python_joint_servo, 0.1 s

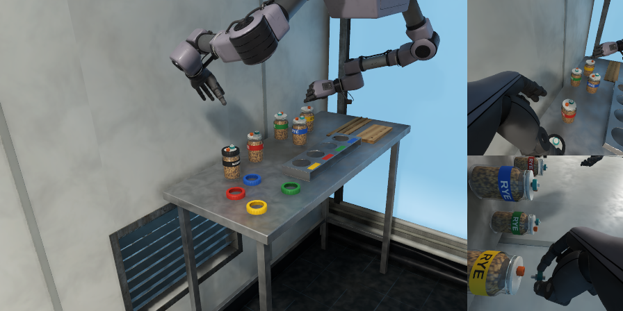R joints -26 25 102 106 -23 -150, 393 -281 154, 85 -12 -51, 26 94 21, 5, tips 15 32 124, 22 60 125, 5 45 63, -12 43 56, -28 40 51. L joints -15 64 116 100 -61 -18, 351 331 321, -32 -38 -87, -77 64 0, 96, tips 15 12 123, 26 -105 124, 5 -106 125, -16 -106 122, -40 -102 103. Torso joints 742. Base. Camera -602 1303 687, 63 -67 -39, -75 -66 -7
right.servo_j([-0.453, 0.433, 1.784, 1.850, -0.410, -2.612])
right.gripper.move(0.005)
right.move_thumb(0.015, 0.032, 0.124)
right.move_index(0.022, 0.060, 0.125)
right.move_middle(0.005, 0.045, 0.063)
right.move_ring(-0.012, 0.043, 0.056)
right.move_little(-0.028, 0.040, 0.051)
left.servo_j([-0.257, 1.122, 2.020, 1.750, -1.059, -0.318])
left.gripper.move(0.096)
left.move_thumb(0.015, 0.012, 0.123)
left.move_index(0.026, -0.105, 0.124)
left.move_middle(0.005, -0.106, 0.125)
left.move_ring(-0.016, -0.106, 0.122)
left.move_little(-0.040, -0.102, 0.103)
torso.move(0.742)
base.move(0.000, 0.000, 0.000)

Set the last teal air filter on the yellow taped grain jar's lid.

right.servo_j([-0.397, 0.440, 1.664, 2.048, -0.485, -2.844])
right.gripper.move(0.000)
right.move_thumb(0.017, 0.043, 0.121)
right.move_index(0.021, 0.050, 0.121)
right.move_middle(0.005, 0.045, 0.064)
right.move_little(-0.027, 0.039, 0.051)
left.servo_j([-0.257, 1.122, 2.020, 1.751, -1.059, -0.319])
